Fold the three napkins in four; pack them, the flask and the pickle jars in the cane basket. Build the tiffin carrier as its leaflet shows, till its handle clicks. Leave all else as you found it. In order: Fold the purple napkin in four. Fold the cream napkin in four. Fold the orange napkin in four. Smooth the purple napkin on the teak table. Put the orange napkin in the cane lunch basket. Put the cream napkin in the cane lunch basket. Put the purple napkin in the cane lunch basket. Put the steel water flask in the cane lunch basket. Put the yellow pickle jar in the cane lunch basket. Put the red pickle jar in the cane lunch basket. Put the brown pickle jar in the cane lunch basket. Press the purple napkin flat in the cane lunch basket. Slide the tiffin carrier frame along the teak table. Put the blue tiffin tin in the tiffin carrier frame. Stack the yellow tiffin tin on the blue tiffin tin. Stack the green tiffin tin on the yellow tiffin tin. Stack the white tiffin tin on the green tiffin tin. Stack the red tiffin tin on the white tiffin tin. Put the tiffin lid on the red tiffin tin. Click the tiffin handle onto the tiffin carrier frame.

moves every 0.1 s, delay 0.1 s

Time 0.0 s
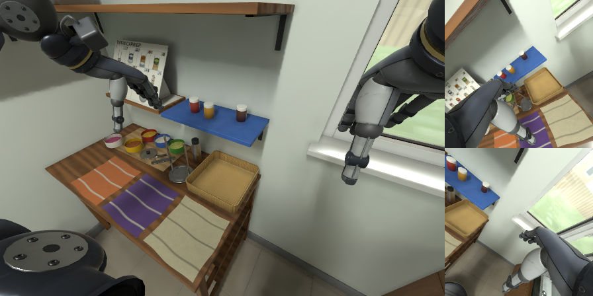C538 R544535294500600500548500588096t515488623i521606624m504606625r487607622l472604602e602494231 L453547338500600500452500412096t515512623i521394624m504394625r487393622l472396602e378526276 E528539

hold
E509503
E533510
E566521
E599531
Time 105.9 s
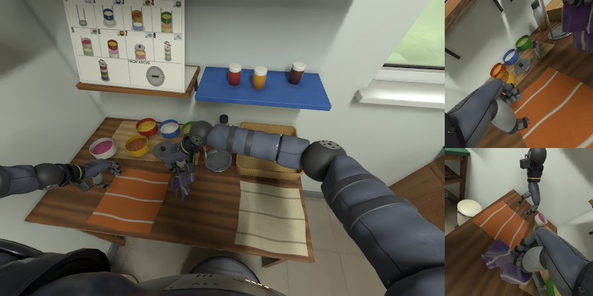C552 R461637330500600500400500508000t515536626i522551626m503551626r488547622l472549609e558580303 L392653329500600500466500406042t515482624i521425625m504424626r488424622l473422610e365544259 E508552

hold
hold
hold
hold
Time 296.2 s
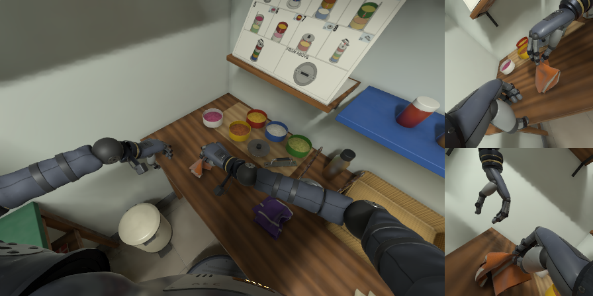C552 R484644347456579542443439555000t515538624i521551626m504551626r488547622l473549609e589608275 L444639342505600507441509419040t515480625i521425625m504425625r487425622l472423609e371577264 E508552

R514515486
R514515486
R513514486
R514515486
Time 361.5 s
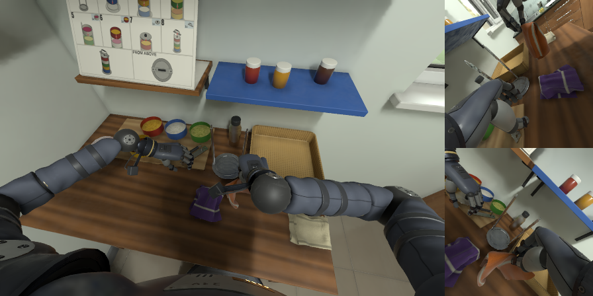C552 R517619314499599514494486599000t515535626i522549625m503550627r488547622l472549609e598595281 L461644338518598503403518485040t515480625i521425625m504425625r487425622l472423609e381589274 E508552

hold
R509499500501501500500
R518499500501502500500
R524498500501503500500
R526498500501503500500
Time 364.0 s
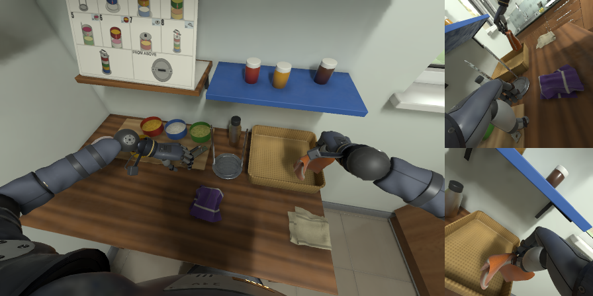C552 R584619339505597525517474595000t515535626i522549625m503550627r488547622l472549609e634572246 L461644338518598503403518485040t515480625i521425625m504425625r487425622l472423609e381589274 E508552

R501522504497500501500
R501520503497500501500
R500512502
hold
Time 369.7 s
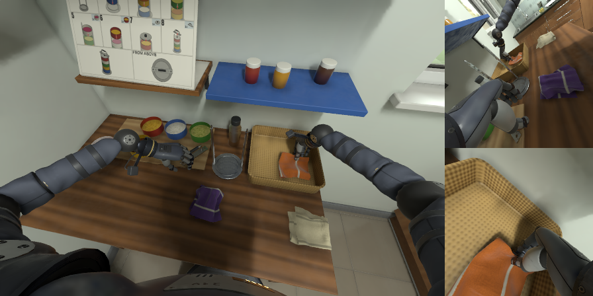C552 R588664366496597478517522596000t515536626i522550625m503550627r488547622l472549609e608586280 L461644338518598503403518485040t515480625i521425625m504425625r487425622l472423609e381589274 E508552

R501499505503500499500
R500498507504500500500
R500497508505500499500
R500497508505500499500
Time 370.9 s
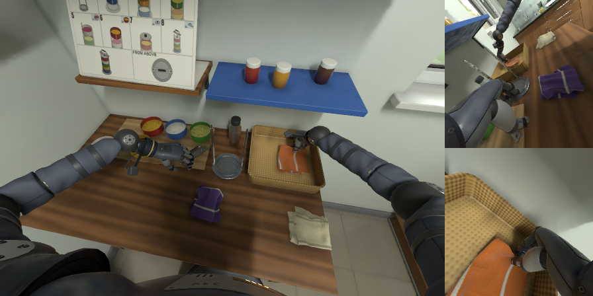C552 R588663377500600499517501599000t515536626i522549625m503550627r488547622l472549609e605588281 L461644338518598503403518485040t515480625i521425625m504425625r487425622l472423609e381589274 E508552

R500500501501500500500
hold
hold
R500500500
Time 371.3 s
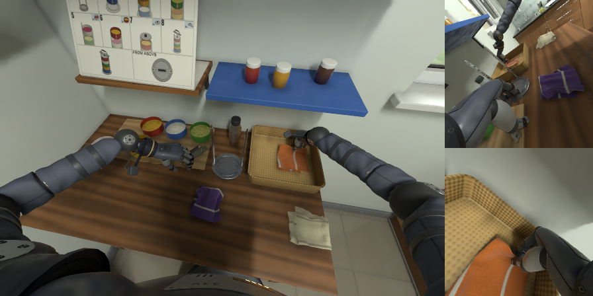C552 R588663378500600500517500599000t515536626i522549625m503550627r488547622l472549609e605589281 L461644338518598503403518485040t515480625i521425625m504425625r487425622l472423609e381589274 E508552

hold
R501501503
R502501506501500500500
R502501508
R502501508501501500500
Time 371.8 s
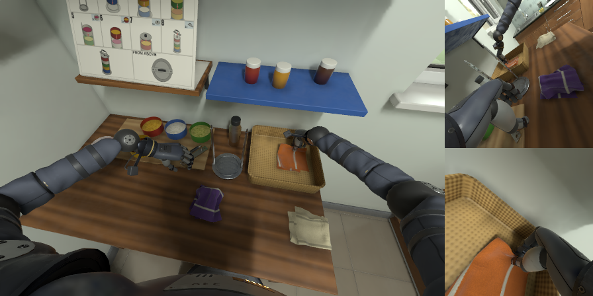C552 R589664380500600501517499599000t515536626i522549625m503550627r488547622l472549609e603589282 L461644338518598503403518485040t515480625i521425625m504425625r487425622l472423609e381589274 E508552

R502501509502501500500
R503501510
R503502510
R503502510502500499500
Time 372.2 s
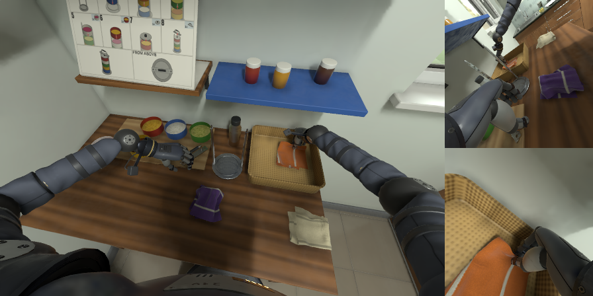C552 R590664384500600502518498598000t515536626i522549625m503550627r488547622l472549609e599589285 L461644338518598503403518485040t515480625i521425625m504425625r487425622l472423609e381589274 E508552

R503502510
R502501509
R502501508501500500500
R502501506l500501500
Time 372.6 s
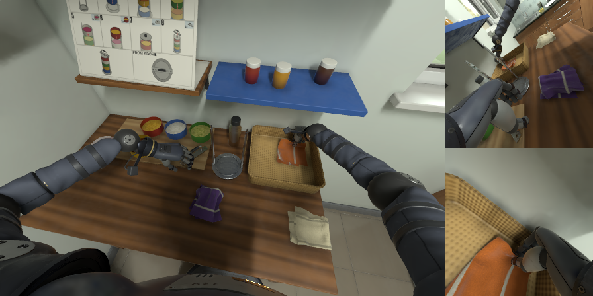C552 R591665388501600504518496598000t515536626i522549625m503550627r488547622l472549609e595589288 L461644338518598503403518485040t515480625i521425625m504425625r487425622l472423609e381589274 E508552

R501501503501500500500t501515495i498497499m501498498r499504500l499505501
Rt500502498i499509501m501509499r500508499l499511501
Rt500493498i500517501m500514499r499521502l499518501
Rt499490499i500516499m500515500r500516500l500515500
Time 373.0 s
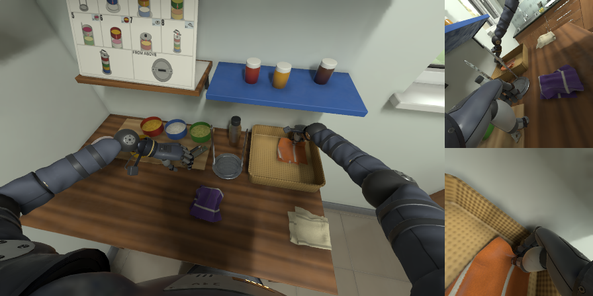C552 R591665389501600505518495598000t515536626i521551626m503551626r487551622l472553610e594589289 L461644338518598503403518485040t515480625i521425625m504425625r487425622l472423609e381589274 E508552

Ri500512498m501514500l501509499
Rt500495500i500505498m501510499l501504499
Rt500499500i500501500m501509499
hold
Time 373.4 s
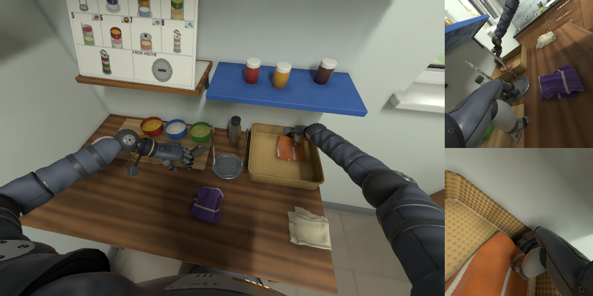C552 R591666389501600505518495598024t515527624i521567625m504566624r487566622l472568609e594589288 L461644338518598503403518485040t515480625i521425625m504425625r487425622l472423609e381589275 E508552

R501499500
R501499499m500506501
R500499499
R499499498m499504502
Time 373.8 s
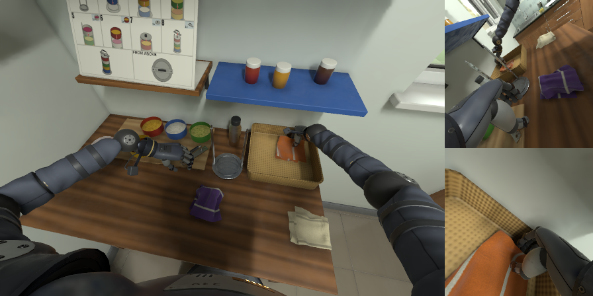C552 R592666388501600505518494598026t515527624i521567625m505569624r487566622l472569609e595589287 L461644338518598503403518485040t515480625i521425625m504425625r487425622l472423609e381589274 E508552

R500499497m499502502
R500499497m499499501
Rm500495500
hold
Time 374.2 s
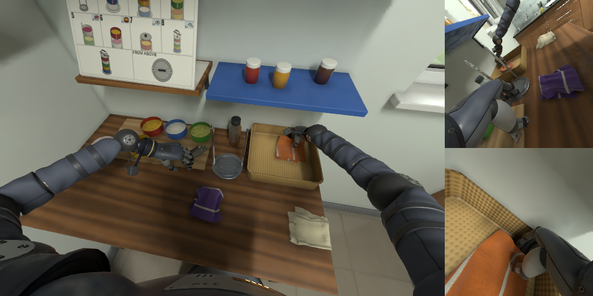C552 R591665387501600506518494598027t515527624i521567625m504571626r487566622l472569609e597589287 L461644338518598503403518485040t515480625i521425625m504425625r487425622l472423609e381589274 E508552

Rm500496499
hold
hold
hold
R500492500501500500500
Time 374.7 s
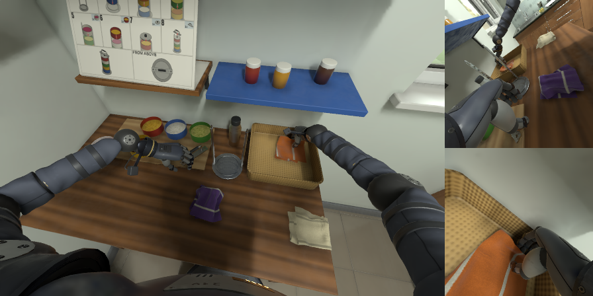C552 R591665387501600505518495598024t515527624i521567625m504566625r487566622l472569609e597589287 L461644338518598503403518485040t515480625i521425625m504425625r487425622l472423609e381589274 E508552

R500484500502500500500e514492496
R501478500503499500500
R501477499503499499500t500498500i500502500m500503500r500503500l500502500
R500477494504499499500
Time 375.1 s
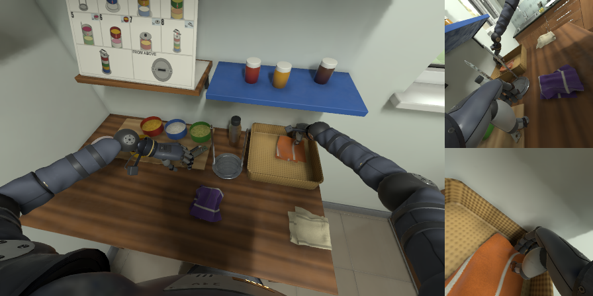C552 R592658387501600509517491598024t515527624i521567625m504566625r487567622l472569609e603586284 L461644338518598503403518485040t515480625i521425625m504425625r487425622l472423609e381589274 E508552

R498478487506498499500t500496500i500504500m500504500r500504500l500504500
R498479481508497499500t500495500i500504500m500504500r500504500l500505500
R498479477509496499500
R498483475508495500500t500496500i500504500m500504500r500504500l500504500
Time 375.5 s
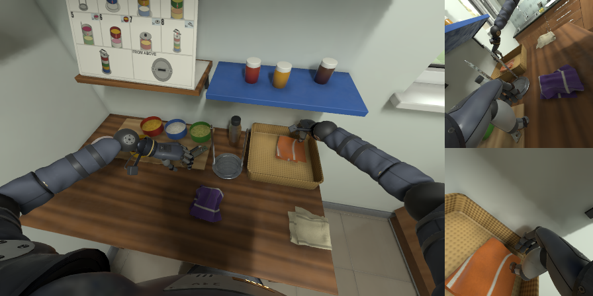C552 R591648382503598519513481597034t515523624i521571625m504571625r487571622l472574609e614585274 L461644338518598503403518485040t515480625i521425625m504425625r487425622l472423609e381589274 E508552

R498486473507494500500t500497500m500503500r500503500l500503500
R497490472505494500500t500497500i500503500m500503500r500503500
R497493471503494500500i500502500m500502500r500502500l500502500
R498495471502494500500
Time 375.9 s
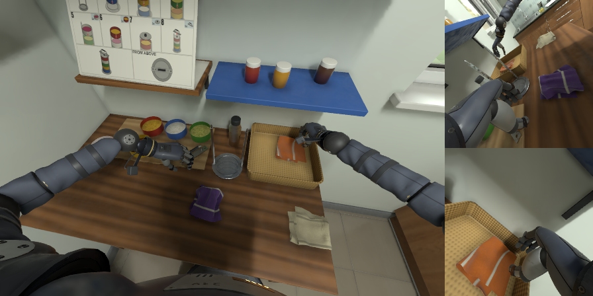C552 R590642370502596528505471596041t514519624i521575625m504575625r487575622l472577609e623584261 L461644338518598503403518485040t515480625i521425625m504425625r487425622l472423609e381589274 E508552

R498495472503494500500t501498500i500501500m500501500r500502500l500502500e515492476
R498496474503495500500i500501500r500501500e513491479
R498496475502495501500i500501500m500501500r500501500e512492479
R498496478501496501500t500499500
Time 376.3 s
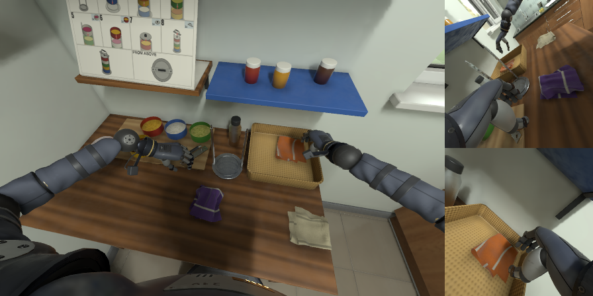C552 R589641359499595533497467594044t515517624i521576625m504576625r487577622l472579609e629581251 L461644338518598503403518485040t515480625i521425625m504425625r487425622l472423609e381589274 E508552

R499497482501496500500
R499498490
hold
R500500500
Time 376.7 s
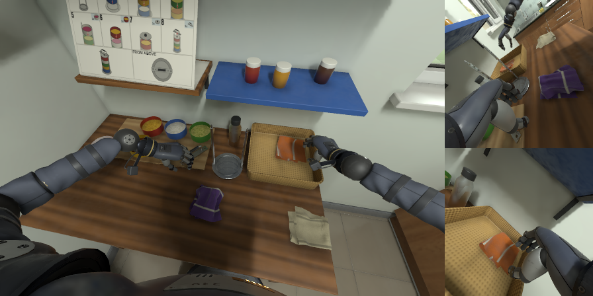C552 R588639352498594534493466594045t515517624i521576625m504577625r487577622l472579609e631580247 L461644338518598503403518485040t515480625i521425625m504425625r487425622l472423609e381589275 E508552

hold
hold
hold
R500499492499497500500
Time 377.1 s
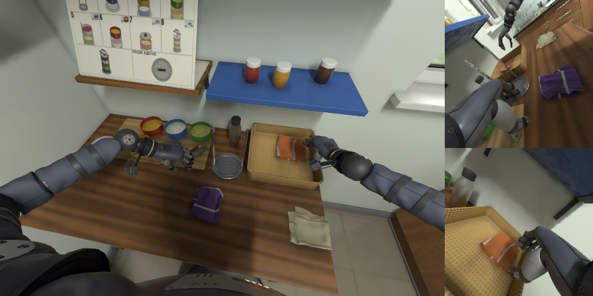C552 R588639352497594534493466594045t515517624i521576625m504577625r487577622l472579609e631580247 L461644338518598503403518485040t515480625i521425625m504425625r487425622l472423609e381589274 E508552

R501498485497494499500t500501500l500499500
R502496481496492499500
R501496479496491499500i500499500r500499500
R501496477495490499500m500499500
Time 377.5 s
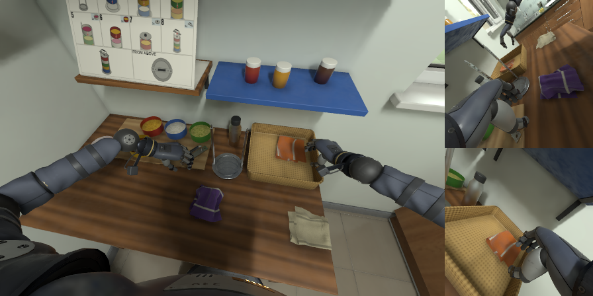C552 R589638344496596529482471594044t515517624i521576625m504577625r487577622l472578609e635573243 L461644338518598503403518485040t515480625i521425625m504425625r487425622l472423609e381589274 E508552

R501496476495490499500t500501500m501500500
R501497476495489498500t500506500i500497500m500499500r500499500
R501497474494489498500t500502500i500499500m500498500r500499500l501499500
R501496473494489499500t500504500i500497500
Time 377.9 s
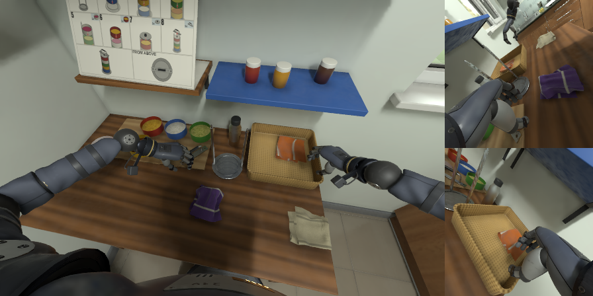C552 R589637333494598520467479592039t515521624i521574625m504576625r487576622l472578609e638564238 L461644338518598503403518485040t515480625i521425625m504425625r487425622l472423609e381589274 E508552

R501496472494488499500t500498500i500501500
R503499474496486499500
R505502477498486499500i500501500
R507504478499486500500
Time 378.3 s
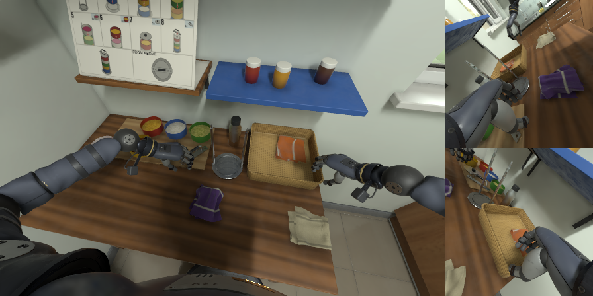C552 R590636322493599513449485585040t515519624i521575625m504574625r487575622l473577609e639558232 L461644338518598503403518485040t515480625i521425625m504425625r487425622l472423609e381589274 E508552

R507505479499485501500
R507506479500484501500
R507505479501484501500
R508505479501485501500
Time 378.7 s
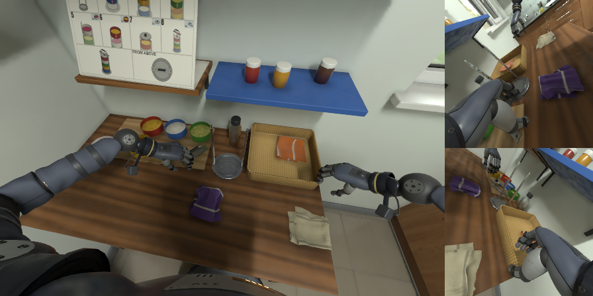C552 R593638312489599511432484571040t515519624i521574625m504574625r487575622l473577609e640556226 L461644338518598503403518485040t515480625i521425625m504425625r487425622l472423609e381589274 E508552

R507505478501485501500
R507505479501484500500
R507505479501484500500
R508506479500485501500
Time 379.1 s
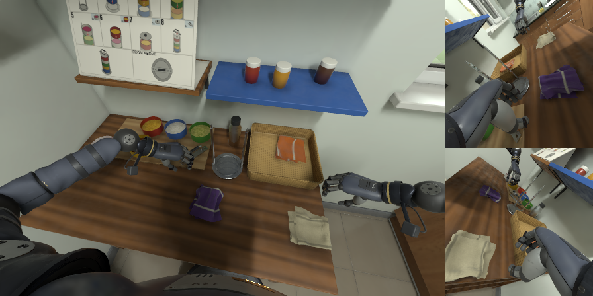C552 R597641303486599510417483554040t515519624i521574625m504574625r487575622l473577609e640555223 L461644338518598503403518485040t515480625i521425625m504425625r487425622l472423609e381589274 E508552

R508507480500486502500
R508511482501487504500
R508515483503488507500
R507517484503489509500
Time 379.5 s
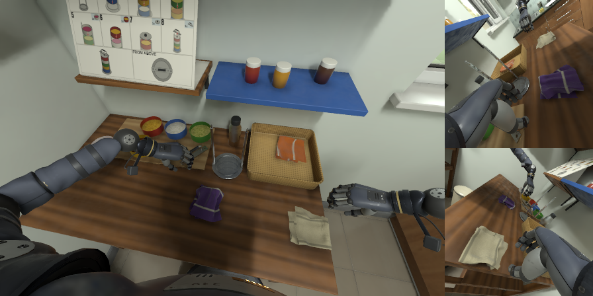C552 R600645295478597509410476536040t515519624i521574625m504574625r487575622l473577609e640556224 L461644338518598503403518485040t515480625i521425625m504425625r487425622l472423609e381589274 E508552

R507517485503490509500
R507516486503490508500
R507515487502491508500e498512512
R504516489502492508500e497513514
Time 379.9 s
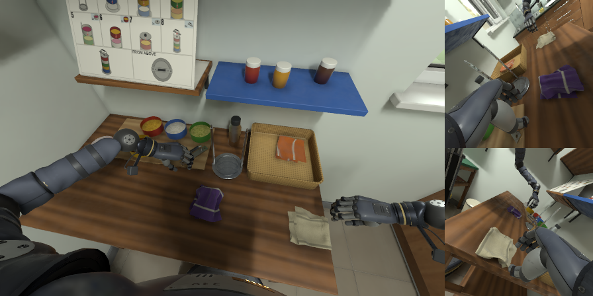C552 R602652288464593508410463521040t515519624i521574625m504574625r487575622l473577609e639562228 L461644338518598503403518485040t515480625i521425625m504425625r487425622l472423609e381589274 E508552

R502517491502494508500
R499518494502496509500e495523510
R497518497502498509500e493529506
R496518498501499509500e491530504
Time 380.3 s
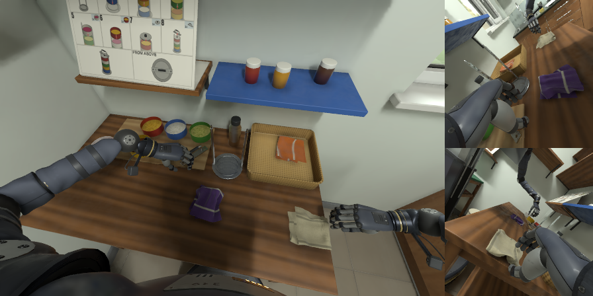C552 R601659286451587509414450514040t515519624i521574625m504574625r487575622l473577609e637571232 L461644338518598503403518485040t515480625i521425625m504425625r487425622l472423609e381589274 E508552

R496516498501499508500e490527503
R497509499
hold
R500500500500500500500
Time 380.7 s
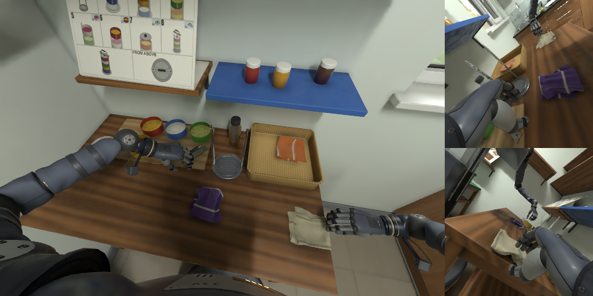C552 R600664285445583509418444513040t515519624i521574625m504574625r487575622l473577609e634579233 L461644338518598503403518485040t515480625i521425625m504425625r487425622l472423609e381589274 E508552

hold
hold
R497501500t500502500i500499500r500499500l500499500
R493501501500500499500t500501500r500498500l500498500
R491501502t500506499i500497500m500499500e500502497
